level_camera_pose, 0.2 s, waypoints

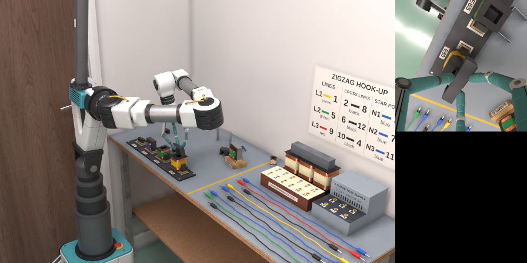R -84 909 1836, 19 98 -3, 79 -13 60, 26, tips 0 -18 201, 17 11 200, -18 9 200. Base. Camera 1837, 0 42 91, 100 0 0
R479727709519598497579487560026t500500500i500500500m500500500 B500500500

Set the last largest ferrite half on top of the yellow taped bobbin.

R479728709519598497579487560011t500510497i499494499m502494499
